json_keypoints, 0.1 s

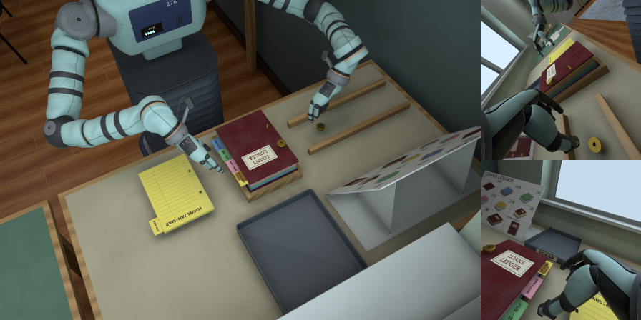R 561 -56 905, 0 50 -87, 100 0 0, 45, tips 13 0 105, 13 79 105, 5 36 62. L 545 291 872, 0 0 -100, -32 95 0, 30, tips 13 -10 104, 13 -68 105, 6 -36 62. Base. Camera 1161 -244 1809, -52 23 -83, 47 88 -5
{"right": {"points": [560.7, -116.2, 1009.5, 528.4, -56.3, 905.4, 593.6, -56.5, 905.5], "thumb": [13.1, -0.3, 104.6], "index": [12.9, 78.9, 105.5], "middle": [5.3, 36.3, 62.4]}, "left": {"points": [545.0, 290.5, 992.4, 537.3, 314.7, 872.4, 553.4, 267.5, 872.3], "thumb": [12.6, -9.9, 104.3], "index": [13.2, -68.1, 105.4], "middle": [5.6, -36.5, 62.0]}, "base": [0.0, 0.0, 0.000]}

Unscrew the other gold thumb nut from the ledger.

{"right": {"points": [560.7, -116.4, 1009.5, 528.2, -56.3, 905.5, 593.8, -56.5, 905.6], "thumb": [13.0, -0.5, 104.5], "index": [12.9, 79.1, 105.4], "middle": [4.5, 36.3, 62.5]}, "left": {"points": [552.4, 262.4, 1012.2, 551.3, 286.9, 892.1, 552.9, 237.0, 892.3], "thumb": [12.6, -9.6, 104.3], "index": [13.2, -67.9, 105.3], "middle": [5.6, -36.5, 62.2]}, "base": [0.1, 0.0, 0.000]}
